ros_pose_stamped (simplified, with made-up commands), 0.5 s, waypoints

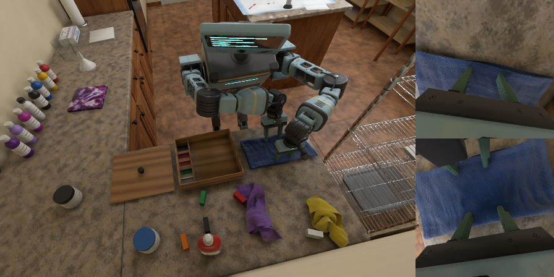R 457 87 940, 37 0 -93, -1 -100 0, 56. L 568 96 936, -1 0 -100, -1 -100 0, 56. Base. Camera 963 -300 1763, -57 7 -82, 19 98 -5
right_pose: {position: {x: 0.4574, y: 0.0873, z: 0.9405}, orientation: {x: -0.982, y: 0.006, z: -0.189, w: 0.000}}
right_gripper: {position: 0.0557}
left_pose: {position: {x: 0.5682, y: 0.0959, z: 0.9363}, orientation: {x: 1.000, y: -0.006, z: -0.003, w: 0.000}}
left_gripper: {position: 0.0556}
base: {forward: 0.0000, left: 0.0000, turn_left: 0.000}

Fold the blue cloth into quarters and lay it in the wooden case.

right_pose: {position: {x: 0.4594, y: 0.0869, z: 0.9345}, orientation: {x: -0.982, y: 0.005, z: -0.189, w: 0.000}}
left_pose: {position: {x: 0.5682, y: 0.0959, z: 0.9283}, orientation: {x: 1.000, y: -0.007, z: -0.003, w: 0.001}}
base: {forward: 0.0003, left: 0.0005, turn_left: 0.000}
